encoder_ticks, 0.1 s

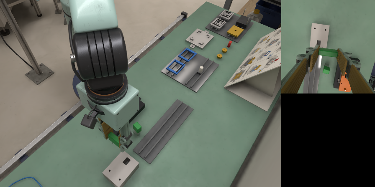R joints 38 43 83 0 53 52, 734 -543 1051, 2 -2 -100, -100 -1 -2, 54. Torso joints 150. Camera 970 -724 1676, -37 46 -81, 77 63 1
2475,2532,2993,2045,2651,2643,54,150

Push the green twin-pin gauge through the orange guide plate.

2462,2495,3072,2047,2624,2654,44,150
